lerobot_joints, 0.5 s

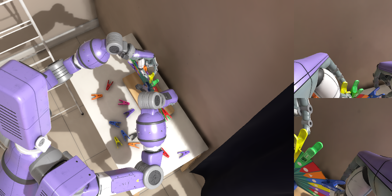R joints 80 32 -39 104 28 -100 54, 593 -176 231, 0 3 -100, 96 -28 0, 13, tips 16 27 124, 15 65 125, 7 45 62, -10 43 55. L joints 89 12 -35 77 58 -73 35, 631 -51 294, -17 -58 -80, -96 28 1, 14, tips 15 -25 124, 16 -63 126, 6 -45 63, -10 -43 55. Torso joints 401. Base. Camera 163 -423 1462, 29 24 -93, 68 -73 3
{"right_j1.pos": 80.4, "right_j2.pos": 31.8, "right_j3.pos": -39.3, "right_j4.pos": 103.5, "right_j5.pos": 28.1, "right_j6.pos": -100.3, "right_j7.pos": 54.0, "right_grip.pos": 14, "right_thumb_x.pos": 16.5, "right_thumb_y.pos": 26.8, "right_thumb_z.pos": 124.3, "right_index_x.pos": 15.0, "right_index_y.pos": 64.5, "right_index_z.pos": 125.2, "right_middle_x.pos": 6.8, "right_middle_y.pos": 45.3, "right_middle_z.pos": 62.3, "right_ring_x.pos": -10.1, "right_ring_y.pos": 42.9, "right_ring_z.pos": 55.3, "left_j1.pos": 88.5, "left_j2.pos": 11.7, "left_j3.pos": -35.4, "left_j4.pos": 77.3, "left_j5.pos": 58.0, "left_j6.pos": -73.5, "left_j7.pos": 35.2, "left_grip.pos": 15, "left_thumb_x.pos": 15.2, "left_thumb_y.pos": -24.9, "left_thumb_z.pos": 123.9, "left_index_x.pos": 15.5, "left_index_y.pos": -63.1, "left_index_z.pos": 125.6, "left_middle_x.pos": 6.2, "left_middle_y.pos": -45.5, "left_middle_z.pos": 62.7, "left_ring_x.pos": -10.0, "left_ring_y.pos": -43.0, "left_ring_z.pos": 55.4, "t1.pos": 400.8, "forward.pos": 0.0, "left.pos": 0.0, "turn_left.pos": 0.0}

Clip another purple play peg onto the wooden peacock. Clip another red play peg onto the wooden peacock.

{"right_j1.pos": 79.5, "right_j2.pos": 36.7, "right_j3.pos": -38.4, "right_j4.pos": 110.4, "right_j5.pos": 30.1, "right_j6.pos": -104.8, "right_j7.pos": 51.5, "right_grip.pos": 30, "right_thumb_x.pos": 15.2, "right_thumb_y.pos": 16.8, "right_thumb_z.pos": 124.4, "right_index_x.pos": 15.0, "right_index_y.pos": 76.5, "right_index_z.pos": 125.4, "right_middle_x.pos": 5.8, "right_middle_y.pos": 43.3, "right_middle_z.pos": 72.3, "right_ring_x.pos": -10.0, "right_ring_y.pos": 41.0, "right_ring_z.pos": 64.6, "left_j1.pos": 92.8, "left_j2.pos": 14.0, "left_j3.pos": -38.7, "left_j4.pos": 86.0, "left_j5.pos": 60.5, "left_j6.pos": -83.8, "left_j7.pos": 30.5, "left_grip.pos": 30, "left_thumb_x.pos": 15.0, "left_thumb_y.pos": -16.1, "left_thumb_z.pos": 124.0, "left_index_x.pos": 14.5, "left_index_y.pos": -76.6, "left_index_z.pos": 125.5, "left_middle_x.pos": 6.2, "left_middle_y.pos": -44.0, "left_middle_z.pos": 73.1, "left_ring_x.pos": -10.0, "left_ring_y.pos": -40.8, "left_ring_z.pos": 65.4, "t1.pos": 400.8, "forward.pos": 0.0, "left.pos": -0.2, "turn_left.pos": 0.0}
